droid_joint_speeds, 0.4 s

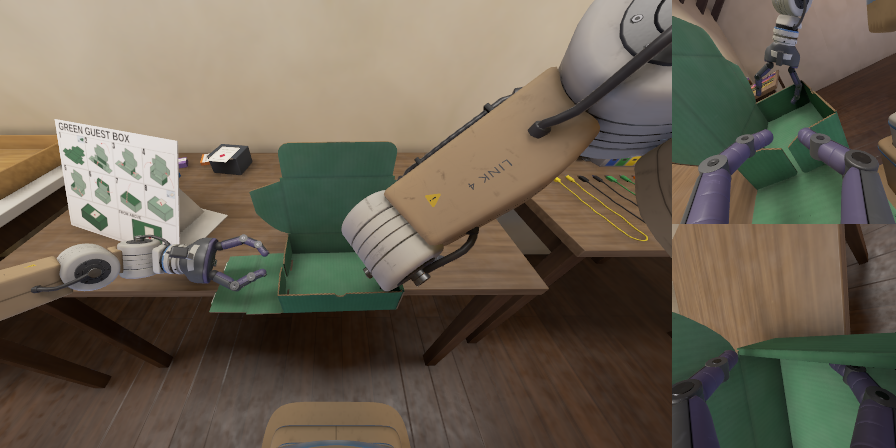R joints 125 -12 -123 115 -71 -12 45, 431 -115 76, 59 -19 -79, -77 15 -62, 96, tips 0 -57 146, 0 56 146. L joints 62 60 -84 95 -11 51 119, 396 159 100, 3 -99 -10, -91 1 -42, 25, tips 0 23 145, 0 -19 145. Torso joints 392. Base. Head 0 44. Camera 115 2 484, 72 0 -70, 0 -100 0

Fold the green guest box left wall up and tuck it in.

[-0.01, -0.02, 0.04, -0.15, -0.05, 0.21, 0.06, 0.36, 0.000, 0.034, -0.002, 0.000, -0.034, -0.002, 0.08, 0.12, -0.08, 0.07, -0.04, -0.02, -0.28, 0.78, 0.000, 0.008, 0.006, 0.000, -0.022, 0.008, 0.000, 0.000, 0.000, 0.000, 0.00, 0.00]
